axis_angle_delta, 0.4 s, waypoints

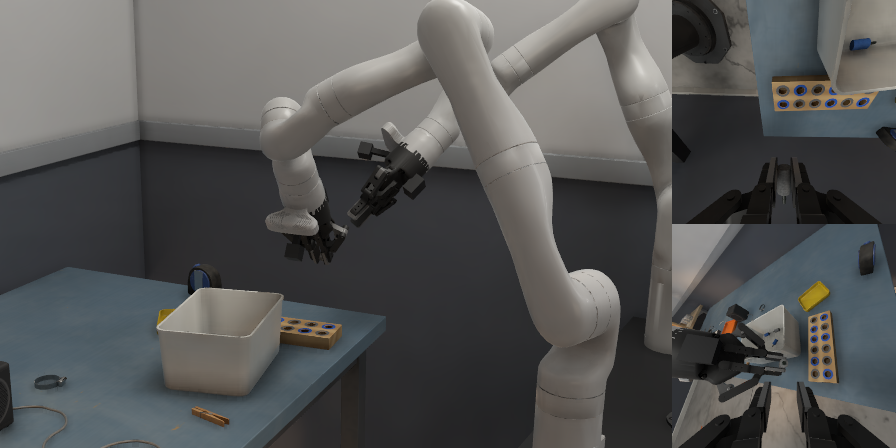R 559 40 247, 40 65 -65, 24 -75 -61, 27. L 592 130 186, 12 -57 -81, 98 19 2, 14. Camera -286 1543 680, 50 -83 -26, -86 -52 1

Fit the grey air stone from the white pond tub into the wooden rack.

right position: 3.7 3.0 -3.0; rotation: 0.39 0.64 -0.65 12.2
left position: 0.0 -0.1 -0.2; rotation: -0.69 -0.71 -0.16 0.4; gripper: 0.4
